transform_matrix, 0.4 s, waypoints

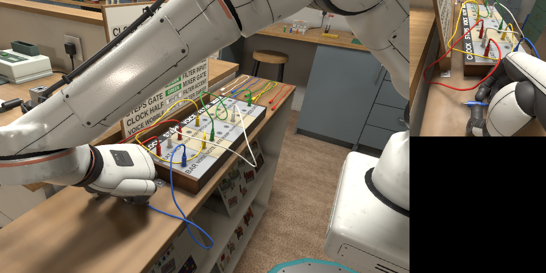R 607 262 -2, 39 -16 -91, -40 -92 -1, 0, tips 25 51 154, 26 81 157, 9 62 106, -14 57 94, -30 55 85. Base. Camera 234 579 421, 40 -76 -51, -87 -50 6
matrix: 0.828 -0.401 0.393 0.607 -0.367 -0.916 -0.163 0.262 0.425 -0.010 -0.905 -0.002; gripper: 0.000; thumb: 0.025 0.051 0.154; index: 0.026 0.081 0.157; middle: 0.009 0.062 0.106; ring: -0.014 0.057 0.094; little: -0.030 0.055 0.085
base: 0.000 0.000 0.000

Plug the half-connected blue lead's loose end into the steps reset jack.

matrix: 0.828 -0.399 0.394 0.607 -0.366 -0.917 -0.161 0.262 0.426 -0.011 -0.905 -0.002; thumb: 0.025 0.053 0.153; index: 0.026 0.077 0.156; middle: 0.009 0.061 0.102; ring: -0.014 0.057 0.091; little: -0.030 0.055 0.082
